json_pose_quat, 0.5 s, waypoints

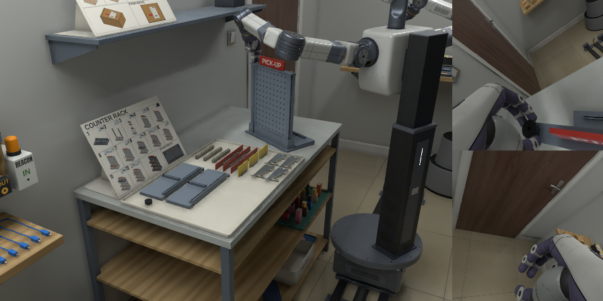R 360 -422 396, 2 4 -100, 100 -4 2, 17, tips 15 31 125, 24 63 125, 6 63 126, -10 40 66, -22 39 59. L 449 462 368, -1 0 -100, -59 81 0, 18, tips 15 -29 124, 24 -63 125, 6 -62 125, -10 -42 56, -22 -42 51. Base. Camera -1198 1650 791, 78 -48 -40, -53 -85 -2
{"right": {"position": [0.360, -0.422, 0.396], "rotation": [0.006, -0.720, -0.694, -0.019], "gripper": 0.017, "thumb": [0.015, 0.031, 0.125], "index": [0.024, 0.063, 0.125], "middle": [0.006, 0.063, 0.126], "ring": [-0.010, 0.040, 0.066], "little": [-0.022, 0.039, 0.059]}, "left": {"position": [0.449, 0.462, 0.368], "rotation": [0.003, 0.308, -0.951, 0.000], "gripper": 0.018, "thumb": [0.015, -0.029, 0.124], "index": [0.024, -0.063, 0.125], "middle": [0.006, -0.062, 0.125], "ring": [-0.010, -0.042, 0.056], "little": [-0.022, -0.042, 0.051]}, "base": [0.000, 0.000, 0.000]}

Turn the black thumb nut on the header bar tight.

{"right": {"position": [0.361, -0.421, 0.396], "thumb": [0.015, 0.030, 0.124], "index": [0.024, 0.062, 0.125], "ring": [-0.010, 0.040, 0.065], "little": [-0.021, 0.039, 0.059]}, "left": {"position": [0.451, 0.461, 0.368], "rotation": [0.000, 0.249, -0.968, 0.003], "gripper": 0.004, "thumb": [0.015, -0.042, 0.120], "index": [0.023, -0.054, 0.123], "middle": [0.006, -0.058, 0.124], "ring": [-0.010, -0.043, 0.056], "little": [-0.021, -0.041, 0.051]}}
